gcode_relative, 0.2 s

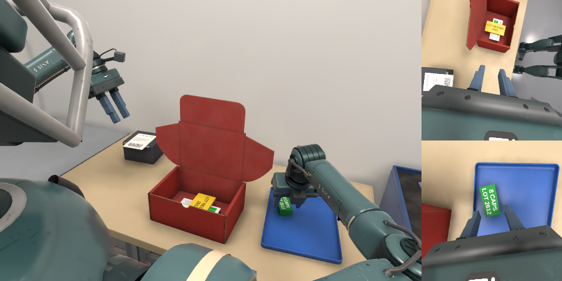R 627 -222 46, 39 17 -91, 39 -92 0, 52. L 532 239 258, 1 -49 -87, -100 -1 -1, 31. Base. Camera -77 -280 561, 83 34 -44, 39 -92 2

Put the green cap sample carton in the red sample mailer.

T1 G91 G1 X5.5 Y2.4 Z-11.9
